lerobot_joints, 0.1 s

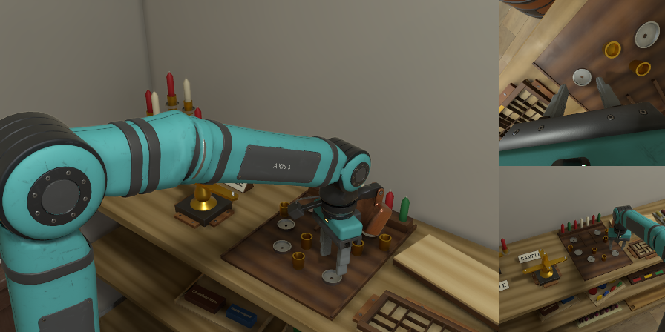R joints 5 0 115 0 65 17, 622 -51 63, 0 0 -100, 38 92 0, 53. Camera -80 -537 782, 60 62 -51, 71 -70 -2
{"j1.pos": 5.2, "j2.pos": -0.2, "j3.pos": 114.7, "j4.pos": 0.2, "j5.pos": 65.4, "j6.pos": 17.1, "grip.pos": 49}

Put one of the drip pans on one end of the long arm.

{"j1.pos": 5.2, "j2.pos": 0.0, "j3.pos": 115.3, "j4.pos": 0.2, "j5.pos": 64.6, "j6.pos": 17.2, "grip.pos": 49}
